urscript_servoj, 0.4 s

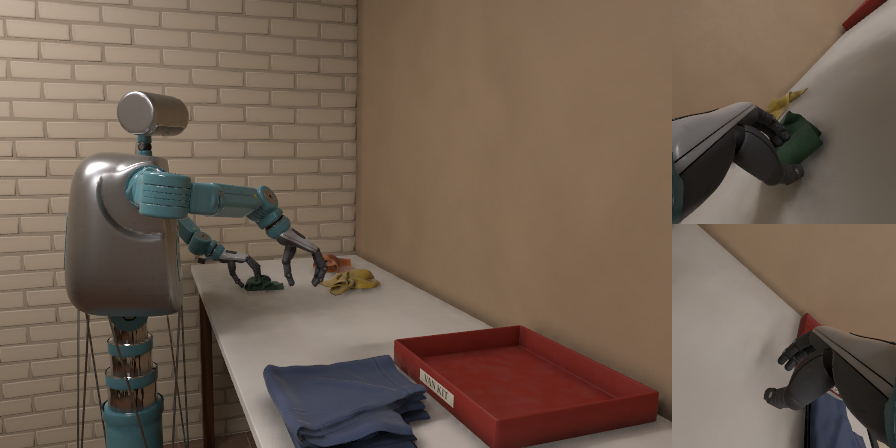R joints 59 96 -60 135 54 -62 63, 399 -395 183, 0 0 -100, 98 -21 0, 42, tips 16 19 124, 21 75 125, 4 75 125. L joints 46 77 -90 123 -37 -34 107, 417 273 27, 39 -14 -91, -86 30 -41, 42, tips 15 -18 124, 21 -75 125, 5 -76 126. Torso joints 324. Base. Camera -40 -1695 520, 37 92 -14, 93 -37 1
servoj([1.0245, 1.6716, -1.0467, 2.3560, 0.9419, -1.0800, 1.1037]) # right
rq_move(144) # right
set_thumb([0.016, 0.019, 0.124]) # right
set_index([0.021, 0.075, 0.125]) # right
set_middle([0.004, 0.075, 0.125]) # right
servoj([0.7947, 1.3378, -1.5676, 2.1432, -0.6519, -0.5893, 1.8624]) # left
rq_move(144) # left
set_thumb([0.015, -0.018, 0.124]) # left
set_index([0.021, -0.075, 0.125]) # left
set_middle([0.005, -0.076, 0.126]) # left
set_torso([0.324])
set_base([0.000, 0.000, 0.0000])

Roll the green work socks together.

servoj([1.0247, 1.6706, -1.0464, 2.3555, 0.9419, -1.0809, 1.1035]) # right
rq_move(143) # right
set_thumb([0.015, 0.019, 0.124]) # right
set_middle([0.004, 0.076, 0.125]) # right
servoj([0.7399, 1.3062, -1.5594, 2.0953, -0.8788, -0.6384, 2.0331]) # left
rq_move(210) # left
set_thumb([0.016, -0.037, 0.121]) # left
set_index([0.021, -0.060, 0.123]) # left
set_middle([0.004, -0.064, 0.125]) # left
set_base([0.000, 0.000, -0.0001])
